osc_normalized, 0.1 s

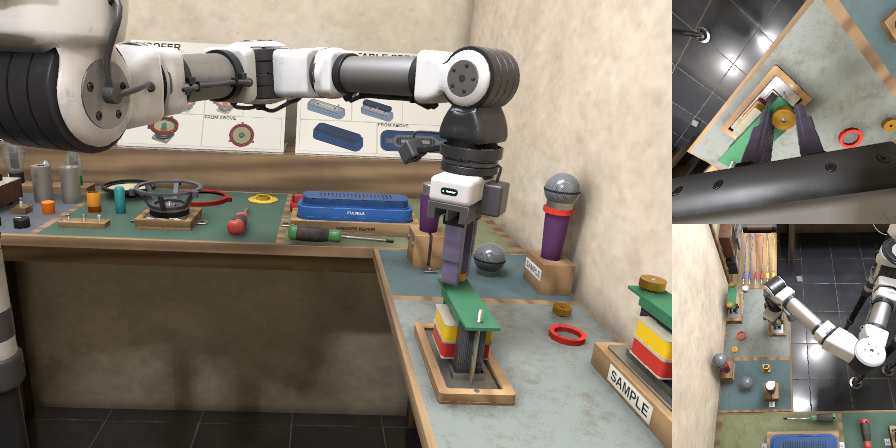R 661 -42 97, -1 0 -100, 78 62 0, 25. Base. Camera 316 -563 329, 32 90 -29, 94 -32 5

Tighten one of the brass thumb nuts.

[0.000, 0.000, 0.000, 0.000, 0.000, 0.000, 0.28, 0.000, 0.000, 0.000]
